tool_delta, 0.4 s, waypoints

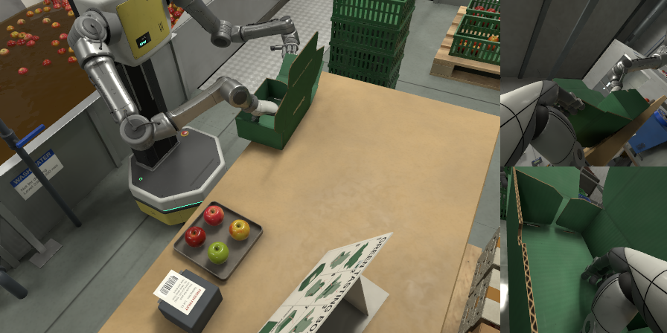R -24 995 1065, 2 100 0, 96 -1 29, 89, tips 10 -2 133, 25 103 136, 6 104 134, -11 104 131. L 66 987 1411, -5 46 -89, 4 89 46, 104, tips 9 10 133, 25 -111 135, 6 -112 135, -11 -113 131. Base. Camera 1812, -7 75 66, 100 10 0

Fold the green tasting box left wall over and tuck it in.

R500498510501501500498t500503501i500499500m500500501r500500500 L509422516493508504500t500500500i500499500m500499499r500500500 B500500500
